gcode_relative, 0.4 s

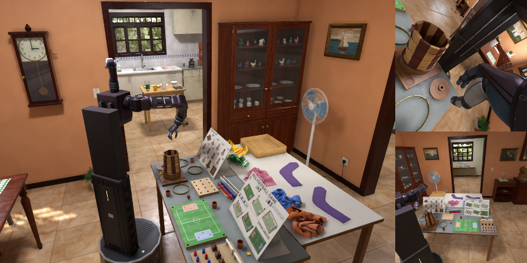R 408 -228 264, 6 7 -100, -89 46 -2, 28, tips 13 19 105, 19 59 106, 5 60 105, -9 34 56, -18 33 50. Base. Camera -1286 -1267 1127, 83 40 -38, 43 -90 -2

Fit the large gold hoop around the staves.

G91 G1 X0.0 Y0.2 Z-44.9 A0.0 B0.0 C0.0 S27.3
